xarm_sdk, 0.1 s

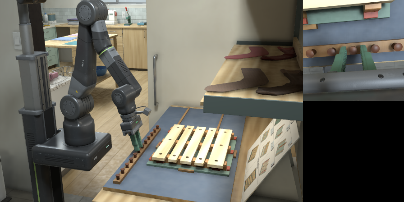R 395 -115 55, 26 0 -97, -1 -100 0, 27. Base. Camera 858 -1387 685, -29 91 -30, 96 30 -2
arm.set_servo_cartesian([395.5, -114.8, 54.7, 179.9, -14.9, -0.3])
arm.set_gripper_position(208)
base.move(0.0, 0.0, 0.0)

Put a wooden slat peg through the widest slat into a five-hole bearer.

arm.set_servo_cartesian([395.1, -114.2, 49.5, 179.9, -15.0, -0.3])
